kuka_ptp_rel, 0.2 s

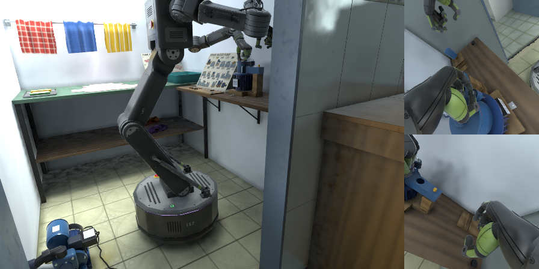R joints 63 50 -54 123 52 -89 52, 473 -185 1036, 0 0 -100, 99 13 0, 23, tips 17 21 106, 17 73 107, 6 44 74, -10 40 66, -21 39 60. L joints 61 30 -55 89 85 -78 -37, 495 68 968, 0 1 -100, -9 100 1, 1, tips 18 -35 105, 19 -58 107, 6 -44 66, -10 -40 58, -21 -39 53. Torso joints 457. Base. Camera -329 -1296 1027, 35 88 -32, 93 -38 -3

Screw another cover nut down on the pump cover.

R: GRIP(23.6)
L: PTP_REL {A1 3.20, A2 -4.91, A3 -1.04, A4 -10.12, A5 6.54, A6 -9.19, A7 -19.63}
L: GRIP(0.0)
L: SET_thumb({thumb_x -0.2, thumb_y 2.6, thumb_z 1.5})
L: SET_index({index_x -0.5, index_y -2.8, index_z 1.5})
L: SET_ring({ring_x 0.2, ring_y 0.0, ring_z -0.9})
